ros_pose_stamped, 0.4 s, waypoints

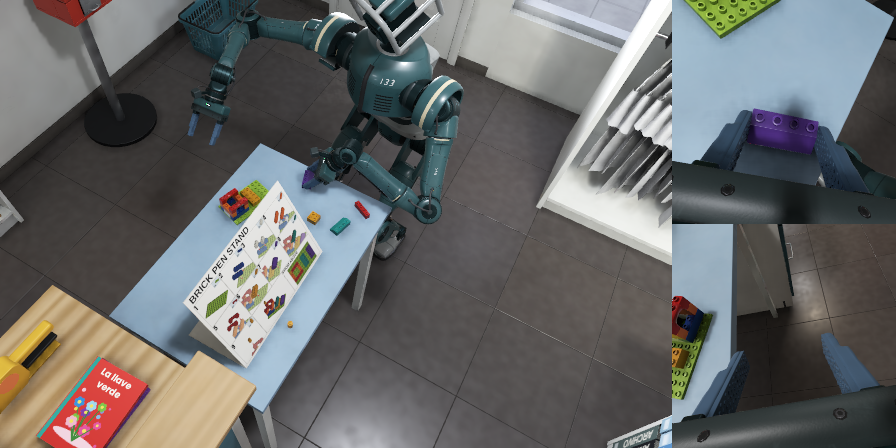R 554 -329 116, 69 18 -70, 26 -97 0, 72. L 379 -16 23, 33 -52 -78, -85 -53 0, 62. Base. Camera 1188 724 1447, -43 -33 -84, -66 75 5
right_pose: {position: {x: 0.5538, y: -0.3291, z: 0.1163}, orientation: {x: -0.914, y: -0.120, z: -0.385, w: 0.050}}
right_gripper: {position: 0.0724}
left_pose: {position: {x: 0.3794, y: -0.0160, z: 0.0231}, orientation: {x: 0.826, y: -0.457, z: 0.289, w: 0.158}}
left_gripper: {position: 0.0624}
base: {forward: 0.0000, left: 0.0000, turn_left: 0.000}

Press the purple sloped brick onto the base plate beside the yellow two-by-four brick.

right_pose: {position: {x: 0.5535, y: -0.3293, z: 0.1163}, orientation: {x: -0.914, y: -0.119, z: -0.384, w: 0.049}}
left_pose: {position: {x: 0.3827, y: -0.0197, z: 0.0481}, orientation: {x: 0.826, y: -0.457, z: 0.289, w: 0.160}}
left_gripper: {position: 0.0540}
base: {forward: -0.0001, left: -0.0002, turn_left: -0.001}
